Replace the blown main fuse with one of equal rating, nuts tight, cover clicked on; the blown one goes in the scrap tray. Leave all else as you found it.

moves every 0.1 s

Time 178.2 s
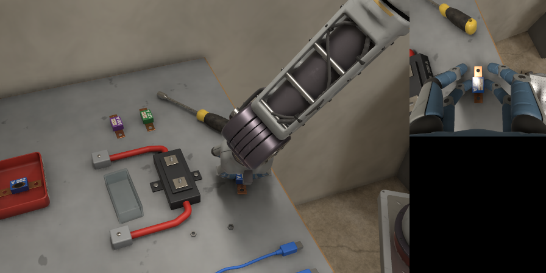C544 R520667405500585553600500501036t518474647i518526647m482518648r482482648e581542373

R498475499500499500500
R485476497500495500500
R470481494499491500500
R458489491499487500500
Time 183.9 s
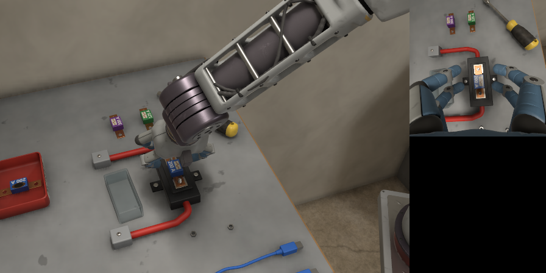C544 R487656402483586547597508522054t518464638i518534638m482535638r482466638e573545373

R507500478483546519500t500507493i500492493m500492493r500508493
R507502477482548518500t500505497i500491497m500490497r500509497
R507502477483549517500t500503499i500490499m500490499r500509499
R508502477484550515500t500504500i500495500m500495500
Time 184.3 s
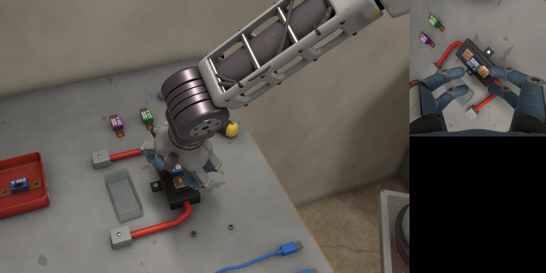C544 R490657392487592536582530452036t518472631i518524631m482524631r482476631e575544372

R508503477484550513500t500505500i500495500m500495500r500506500
R507502477484550511500t500507500i500496500m500496500r500504500
R507502478485551509500t500504500
R507502478486552508500t500503500
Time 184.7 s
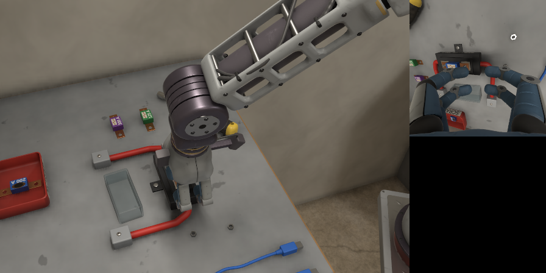C544 R493658382492597522522524405024t518479631i518519631m482519631r482481631e576543372

R508503478487553506500t500499500
R508503477488553504500t500504497i500492496m500492496r500508496
R507503477488553502500t500501500i500499500m500499500r500501500
R507505478489551501500t500503499i500497499m500497499r500503499
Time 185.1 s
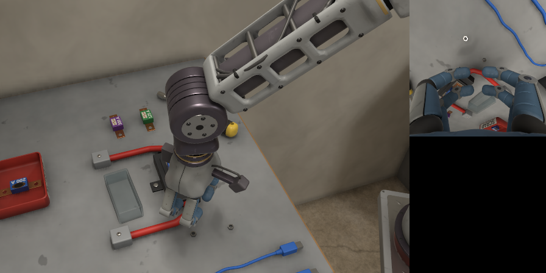C544 R497659372497600509448506415017t518481629i518514629m482514629r482486629e577543371

R506517482491543500500t500501502i500504502m500504502r500496502
R505529486494532499500t500501501r500497501
R502531493496518499500
R501524498
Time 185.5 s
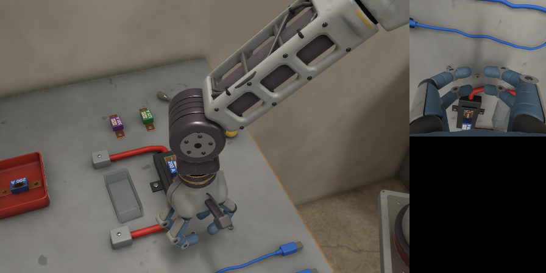C544 R499667366500600501415501447019t518482631i518517630m482517631r482483630e571545370

R500514500
R500505500
hold
hold
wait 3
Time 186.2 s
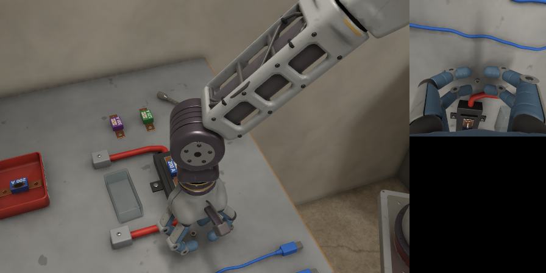C544 R499672366500600500414500449020t518482631i518518631m482518631r482482631e569546370

R500507501
R501514501
R501516501
R501511500
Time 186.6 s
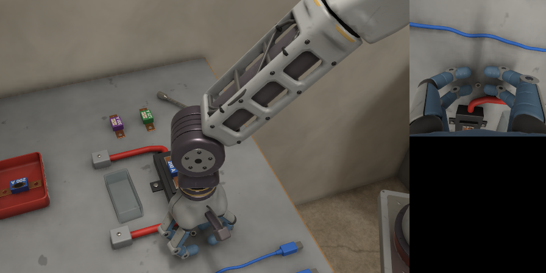C544 R499677366500600500414500449020t518482631i518518631m482518631r482482631e567548370

R500506500
R500502500
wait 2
Rt500504500i500497500m500497500r500503500
Rt500506500i500495500m500495500r500505500
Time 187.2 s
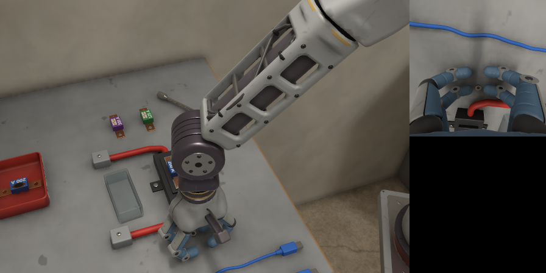C544 R499678366500600500414500449019t518483631i518518631m482518631r482482630e566548370

hold
Rt500503500i500495500m500495500r500505500
Rt500502500i500495500m500495500r500505500
Rt500502500i500495500m500495500r500505500
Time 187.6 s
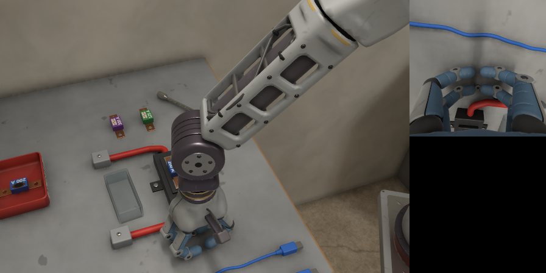C544 R499678366500600500414500449007t518489630i518511631m482512631r482489630e566548370

Rt500503500i500495500m500495500r500505500
Rt500503500i500495500m500501500r500499500
R500502500500499500500t500504500i500495500m500501500r500499500
Rt500504500
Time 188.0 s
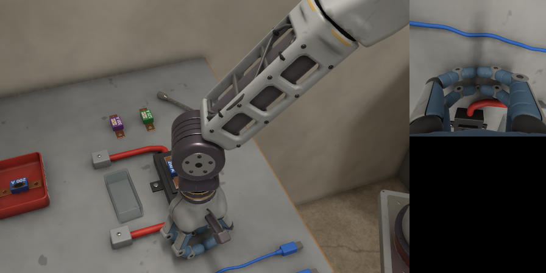C544 R499678366500600500414500448000t518492631i518506631m482512631r482489630e566548370

Rt500504500
Rt500500499i500497499m500497499r500503499
Rt500501498i500494497m500494497r500506497
hold
R501501500t500503498
R501499500
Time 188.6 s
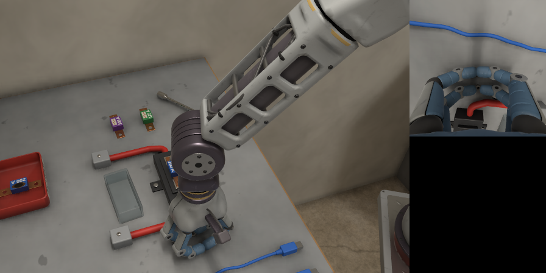C544 R499678366500600500415500448000t518493630i518505630m482511630r482489630e566548370

R501495500
R500491500m500495498
R500489500r500505498
R500483500
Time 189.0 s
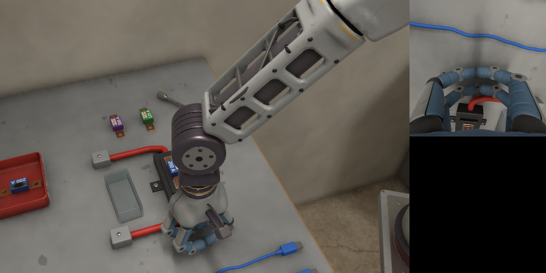C544 R499674366500600500415500448000t518493630i518505630m482511630r482490630e568547371

R499475500
R497471511500498500500
R493476529500495500500t500501500i500498499m500497499r500503499
R490485543500492500500
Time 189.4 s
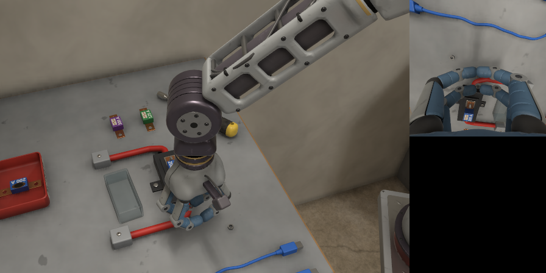C544 R497664374500600500417499444000t518492630i518505630m482511631r482490630e573544373

R488493547501491500500t500501499
R490499542501492500500m500497498
R493500532500494500500
R495500519500496500500
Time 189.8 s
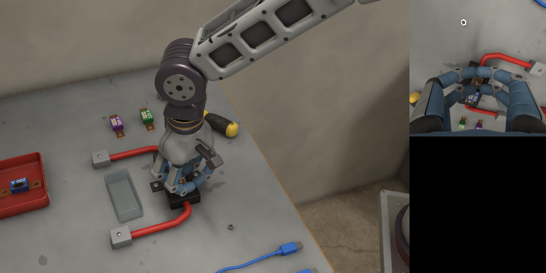C544 R493663390500600499423499436000t518492630i518505630m482511631r482490631e571546379

R498500508
hold
R500500500
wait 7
Rt500501499
hold
hold
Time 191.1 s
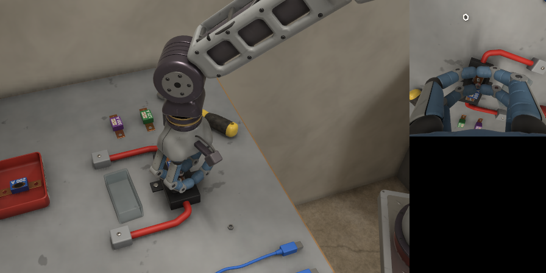C544 R493663391500600500424500435000t518492630i518505630m482511630r482490631e570546380

R499505501
R498510502
R498511502
R499507501
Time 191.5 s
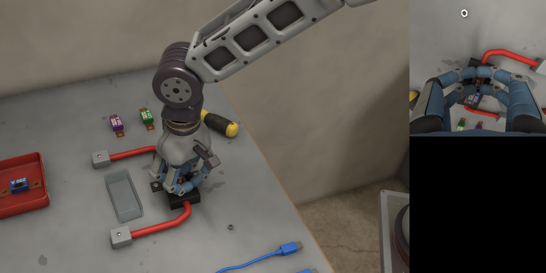C544 R492666391500600500424500435000t518492630i518505630m482511630r482490631e568547380

R499504500
hold
hold
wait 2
R501500500
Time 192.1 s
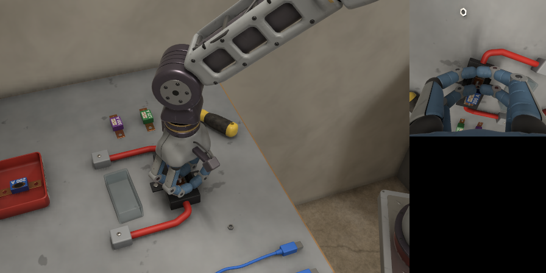C544 R492667391500600500424500435000t518492630i518505630m482511630r482490631e567547380

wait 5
Rt500502499
hold
hold
hold
R499500500
hold
hold
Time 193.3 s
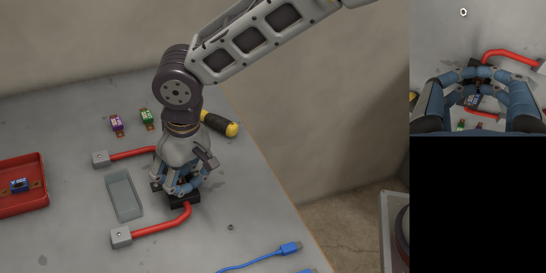C544 R492667391500600500424500435000t518492630i518505630m482511630r482490631e567547380

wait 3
R500501500
R500503500
R500504500
R500503500500501500500t500501499
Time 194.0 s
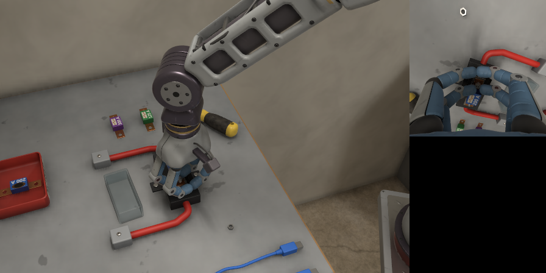C544 R492667391500600500424500435000t518492630i518505630m482510630r482490630e567547380

R499503499500508500500m500497499
R498502499500515500500
R497502498500518499500
R497502498500519499500
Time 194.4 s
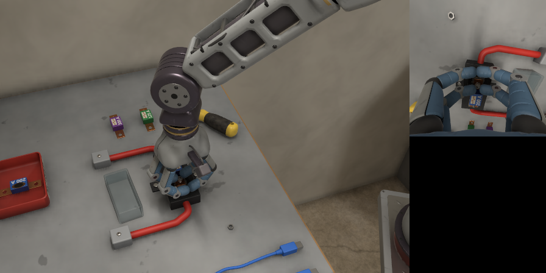C544 R492668391500600501412501452000t518492630i518505630m482510630r482489630e567548380

R497502498499520500500
R497502499499520500500
R497502499500519500500
R496502499500519500500
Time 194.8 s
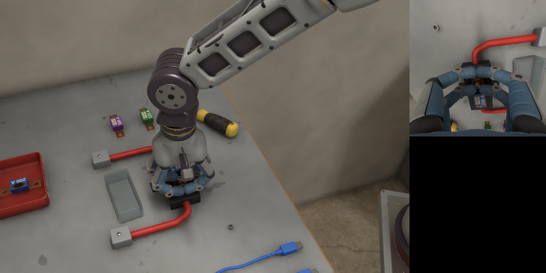C544 R491668391500600501402500478000t518492630i518505630m482510630r482489630e566548380

R496501499500519500500
R496501499499518500500
R497502499499512500500t500502500
hold
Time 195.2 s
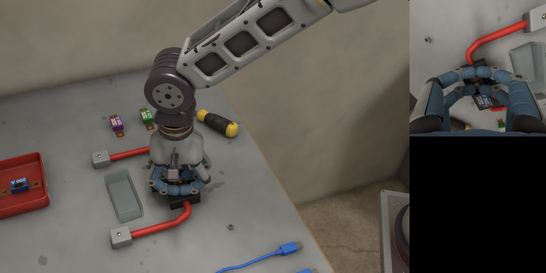C544 R490668391500600500400500498000t518492630i518505630m482510630r482488630e565549380

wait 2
Rt500498499i500502499m500500499r500502499
Rt500493500i500508500m500505500r500497500
Rt500490501i500512500m500508501r500494500
Rt500492501m500509502r500494501
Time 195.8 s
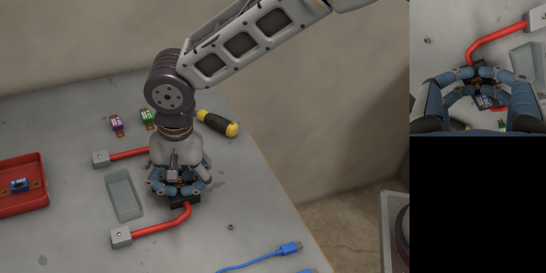C544 R489668390500600500400500499010t518486631i518512630m482513630r482486630e565549380

Rm500506501
Rm500502500r500498500
hold
Ri500501500
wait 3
R500495500
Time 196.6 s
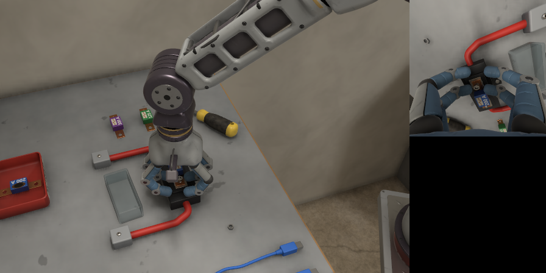C544 R489668390500600500400500499021t518482631i518518630m482518631r482482631e564549380

R500491500
R500489500
R501489500500502500500
R504486498500512500500
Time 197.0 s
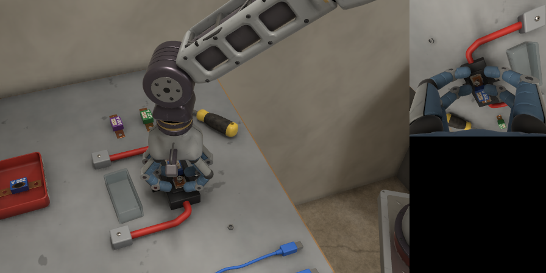C544 R490664390500600500400500500021t518482631i518518630m482518631r482482631e567548380

R507485496500524500500
R511490493500537500500
R513496492500546500500
R515500491500550500500
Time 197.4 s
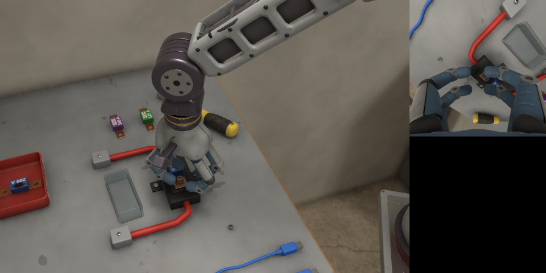C544 R494660388500600500412500547021t518482631i518518630m482518631r482482631e572545378

R515500492500551500500
R515500492500551500500
R515500491500551500500
R515500491499551500500
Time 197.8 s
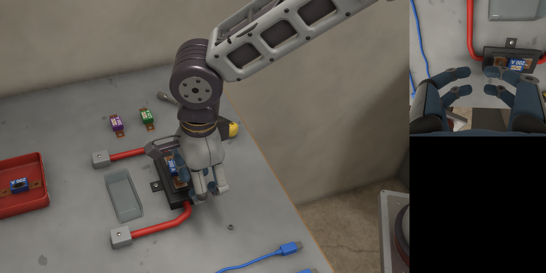C544 R500660384500600501466499594021t518482631i518518630m482518631r482482631e577543377

R515500491499551500500
R515500492500552500500
R515500492500552500500
R514501491499551500500
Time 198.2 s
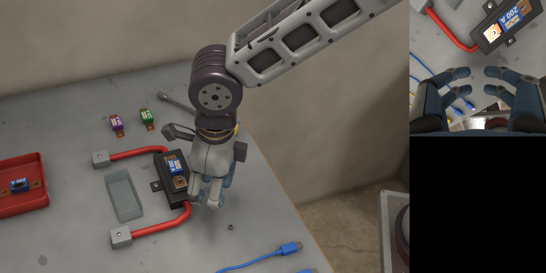C544 R506660381500600501539500592021t518482631i518518630m482518631r482482631e583541375

R514503491499549500500
R512516493500540499500
R509527496500529499500
R504530498500516500500
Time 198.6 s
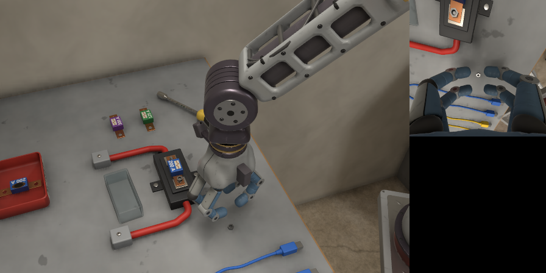C544 R511666378500600500583500555021t518482631i518518630m482518631r482482631e582541375

R502523499
R500513500
R500505500
hold
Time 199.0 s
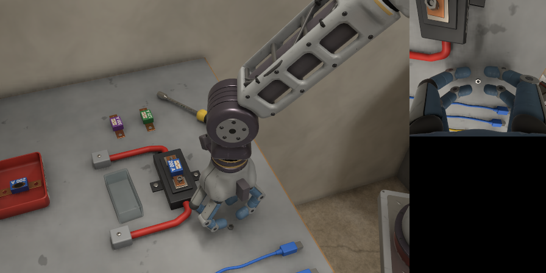C544 R512672378500600500586500551021t518482631i518518630m482518631r482482631e578543375

hold
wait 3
R500507500500501500500
R501514500500502500500
R501516500
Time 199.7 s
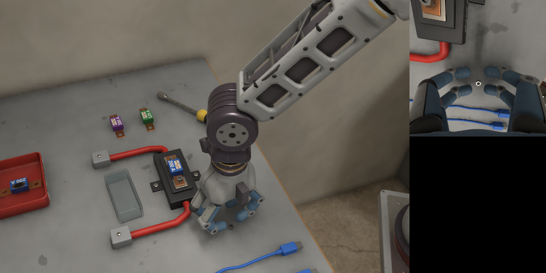C544 R512675378500600500587500550021t518482631i518518630m482518631r482482631e576543375

R501511500500501500500
R501506500
hold
hold
Rt500504500i500497500m500497500r500503500
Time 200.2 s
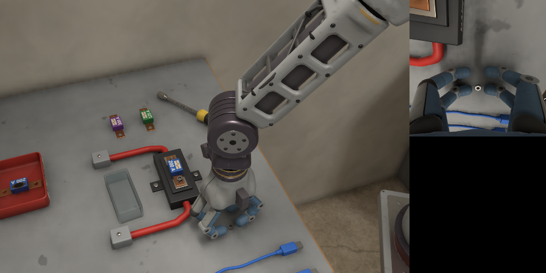C544 R512678378500600500587500549021t518481631i518518630m482518630r482482630e574544375

Rt500505500i500495500m500495500r500505500
hold
Rt500503500i500495500m500495500r500505500
Rt500503500i500495500m500495500r500505500
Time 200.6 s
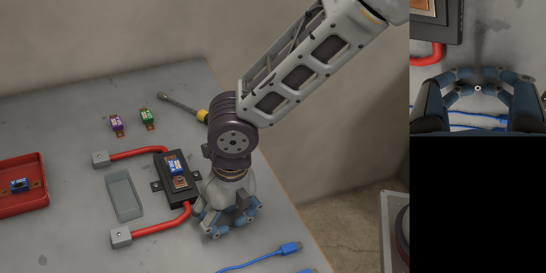C544 R512678378500600500587500549011t518486631i518513630m482513630r482486630e574544375

Rt500503500i500495500r500505500
Rt500503500i500495500m500495500r500505500
Rt500504500i500495500m500501500r500499500
Rt500504500i500495500m500501500r500499500
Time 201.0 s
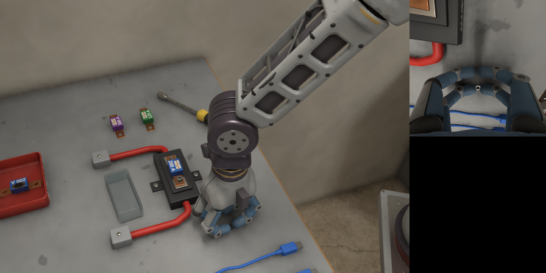C544 R512678378500600500587500549001t518490631i518507630m482511631r482489631e575544375

Rt500504500
Rt500504500
Rt500500499i500498499m500498499r500502499
Rt500502498i500495497m500495498r500506498
hold
Ri500495497m500495498r500505498
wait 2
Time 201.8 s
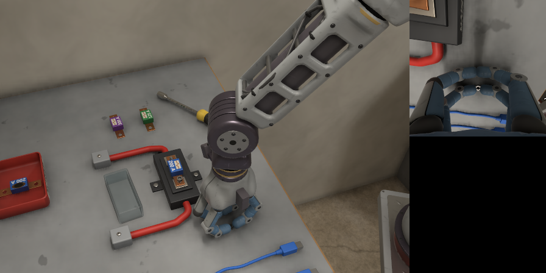C544 R512678378500600500587500549000t518493630i518505630m482511630r482490630e574544375

R500497500
R500493500
R500490500
R500488500
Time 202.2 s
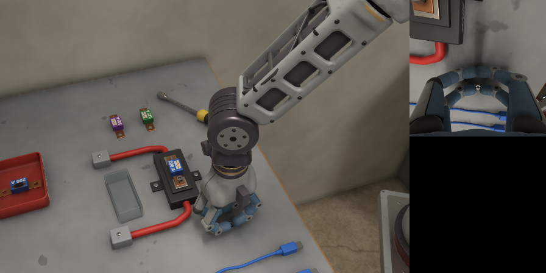C544 R512676378500600500587500549000t518493630i518505630m482511630r482490630e576543375

R500482500
R498475502
R489473512500498500500
R479477524500496500500
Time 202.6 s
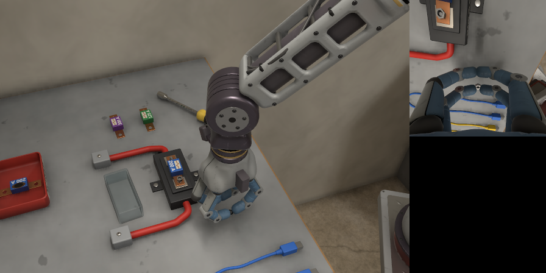C544 R511668378500600500587500549000t518493630i518505630m482511630r482490630e582541375

R470486534500494500500t500501499i500497499m500497499r500502499
R465495539500494500500
R463500542500493500500
R464500542500493500500
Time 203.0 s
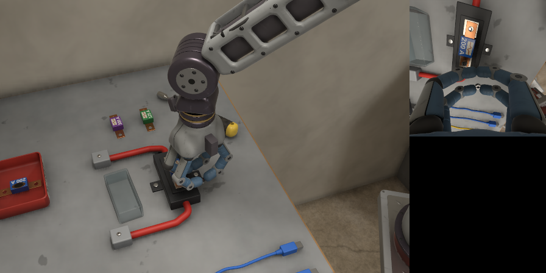C544 R497663395500600500582500558000t518492630i518505630m482510630r482490630e572545381

R466500539501494500500t500501499i500498498
R469501535501495500500
R477500526501496501500
R485500518500497501500i500498499
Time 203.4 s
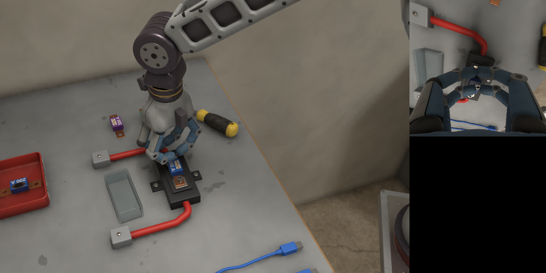C544 R484663410500600500577500564000t518492630i518505630m482510630r482489630e562551388

R492499509
R497501503500499500500
hold
hold
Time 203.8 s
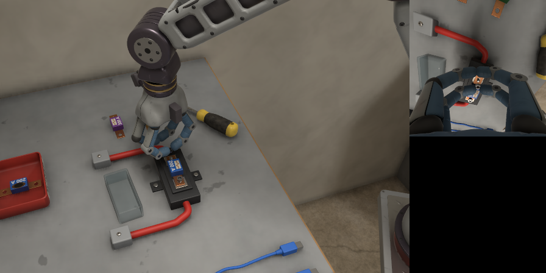C544 R482663412500600500576500565000t518492630i518505630m482510630r482489630e560552389

hold
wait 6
R501505500
R502510499
R501511499
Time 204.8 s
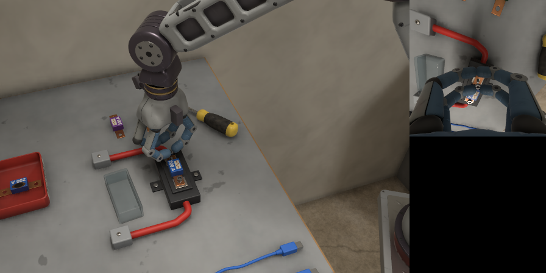C544 R482664412500600500576500565000t518492630i518505630m482510630r482489630e560553389

R501507499
hold
R500501500
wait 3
R500501500
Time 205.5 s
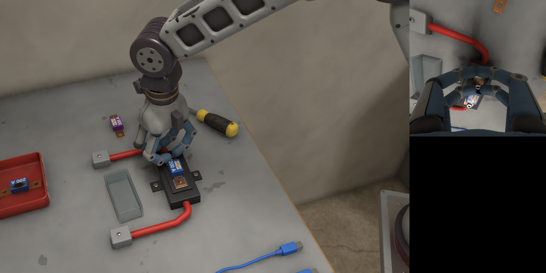C544 R482667411500600500576500565000t518492630i518505630m482510630r482489630e559553389

R500502500
R500503500
R500503500500502500500
R501503501500508500500
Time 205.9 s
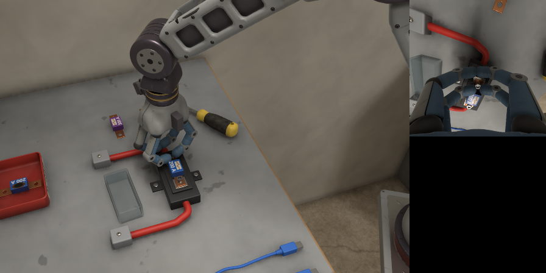C544 R482667411500600500577500564000t518492630i518505630m482510630r482489630e559553389

R502502502500515500500m500498499
R503502502500518500500r500503499
R503502502500519500500m500498499
R503501501500520500500
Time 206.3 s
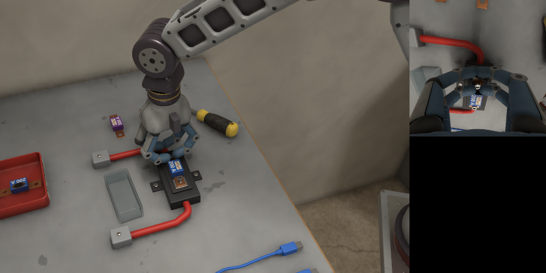C544 R483668412500600500589500545000t518492630i518505630m482510630r482489630e559553389

R503501501500520500500
R503501501501519500500
R503501501501519499500
R504501501500519499500
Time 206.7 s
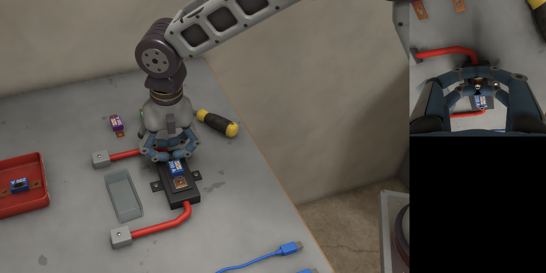C544 R484668412500600500598500518000t518492630i518505630m482510630r482489630e560553389

R504501501500518500500
R503501501500512500500
hold
hold
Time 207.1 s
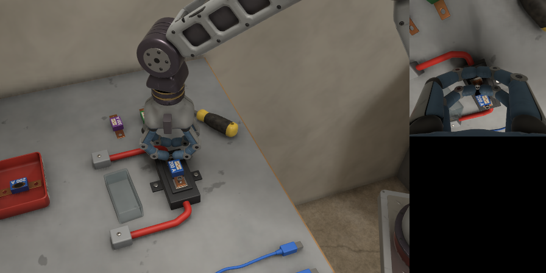C544 R485668412500600500600500501000t518492630i518505630m482510630r482489630e561552389

hold
Rt500501500i500499500m500499500r500502499
Rt500496500i500505500m500503500r500498499
Rt500491501i500511501m500507501r500495500
Ri500512501m500508501r500494501
Rt500494500r500495501
